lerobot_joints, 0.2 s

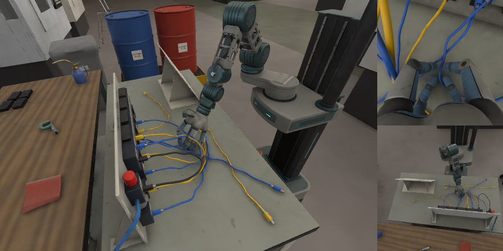R joints 60 -92 37 121 6 -16 144, 576 84 30, 58 24 -78, -24 -86 -45, 26, tips 0 -23 157, 23 0 157, 0 23 157, -22 0 157. Torso joints 584. Base. Camera 693 653 632, -18 -74 -65, -96 28 -6
{"j1.pos": 60.3, "j2.pos": -92.0, "j3.pos": 36.6, "j4.pos": 121.1, "j5.pos": 6.0, "j6.pos": -16.1, "j7.pos": 144.2, "grip.pos": 16, "thumb_x.pos": 0.0, "thumb_y.pos": -22.8, "thumb_z.pos": 157.3, "index_x.pos": 22.8, "index_y.pos": 0.0, "index_z.pos": 157.4, "middle_x.pos": 0.0, "middle_y.pos": 22.7, "middle_z.pos": 157.2, "ring_x.pos": -22.5, "ring_y.pos": 0.0, "ring_z.pos": 157.1, "t1.pos": 584.1, "forward.pos": 0.0, "left.pos": 0.0, "turn_left.pos": 0.0}

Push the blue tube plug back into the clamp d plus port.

{"j1.pos": 59.7, "j2.pos": -91.7, "j3.pos": 37.3, "j4.pos": 120.4, "j5.pos": 6.4, "j6.pos": -16.0, "j7.pos": 144.7, "grip.pos": 17, "thumb_x.pos": 0.0, "thumb_y.pos": -22.6, "thumb_z.pos": 157.9, "index_x.pos": 23.2, "index_y.pos": 0.0, "index_z.pos": 157.6, "middle_x.pos": 0.0, "middle_y.pos": 23.0, "middle_z.pos": 157.4, "ring_x.pos": -22.8, "ring_y.pos": 0.0, "ring_z.pos": 157.3, "t1.pos": 584.1, "forward.pos": 0.2, "left.pos": 0.0, "turn_left.pos": 0.0}
